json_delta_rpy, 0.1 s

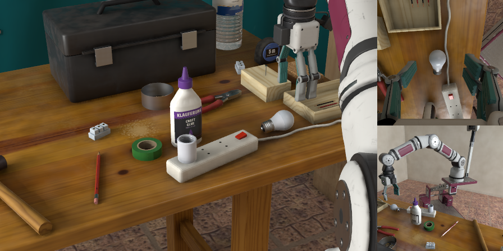R 502 -654 108, -1 0 -100, -66 75 1, 81. Camera 342 460 634, 29 -82 -49, -94 -33 -2

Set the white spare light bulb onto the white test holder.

{"arm": {"position": {"x": 3.4, "y": 0.7, "z": -12.5}, "rotation": {"roll": 0.1, "pitch": 0.1, "yaw": -0.4}, "grip": 0.55}}
